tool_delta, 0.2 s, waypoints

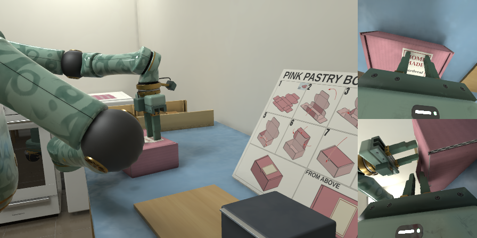R -162 225 885, 44 9 89, -4 100 -8, 13. L -83 233 933, 4 100 3, 49 0 -87, 36. Base. Camera 317, -1 20 98, 100 4 0

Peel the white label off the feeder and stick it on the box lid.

R502500493 L500500504500500500501 B500500500
